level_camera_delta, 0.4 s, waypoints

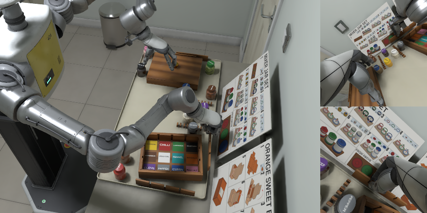R 203 1014 741, 6 100 -1, 99 -6 -14, 0, tips 17 43 134, 18 59 135, 7 47 73, -11 44 65. L -6 900 1011, 0 100 0, -99 0 16, 104, tips 9 10 133, 25 -112 135, 6 -113 135, -11 -113 131. Base. Camera 1099, 0 76 65, 100 0 0

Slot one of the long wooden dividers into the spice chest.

R439465486499444500500t503527487i505474487m500500495r500502496 L499500499500500500500 B500500500
